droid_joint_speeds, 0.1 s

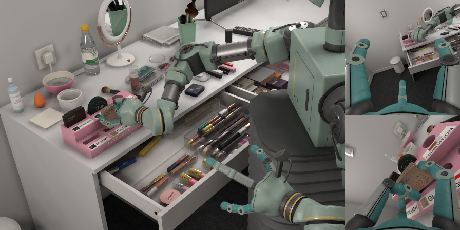R joints 74 28 -97 95 61 -150 -12, 651 -293 111, 68 -72 -16, -14 9 -99, 65, tips 0 28 103, 42 21 147, -41 21 147. L joints 0 33 50 140 -97 94 -125, 344 267 258, 61 -79 -7, -76 -61 22, 142, tips 0 82 147, 71 -41 147, -71 -41 147. Torso joints 256. Base. Camera 482 1070 953, -2 -83 -55, -100 7 -6

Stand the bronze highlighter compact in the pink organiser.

[-0.01, -0.02, -0.05, -0.05, -0.06, 0.09, -0.02, 0.65, 0.000, 0.000, 0.000, 0.000, 0.000, 0.000, 0.000, 0.000, 0.000, 0.00, 0.00, 0.00, 0.00, 0.00, 0.00, 0.00, 0.00, 0.000, 0.000, 0.000, 0.000, 0.000, 0.000, 0.000, 0.000, 0.000, 0.000, 0.000, 0.000, 0.00]
